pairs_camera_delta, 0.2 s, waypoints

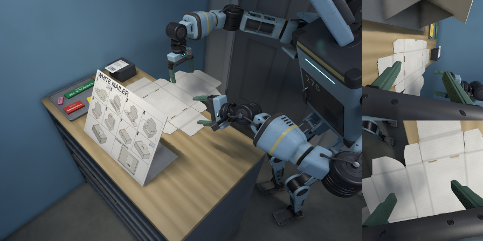R 8 -216 1175, 13 78 61, -71 51 -49, 110. L 67 -38 940, -70 -8 71, -19 -94 -30, 84. Base. Camera 836, -2 -71 -71

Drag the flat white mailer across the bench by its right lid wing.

R: position x=+0 y=-1 z=+0 rotation rx=-0.1 ry=-0.4 rz=+0.3 | L: position x=+30 y=-14 z=+56 rotation rx=+0.2 ry=+0.2 rz=-0.2 grip=-6 | base forward=+0 left=+0 turn_left=+0.0
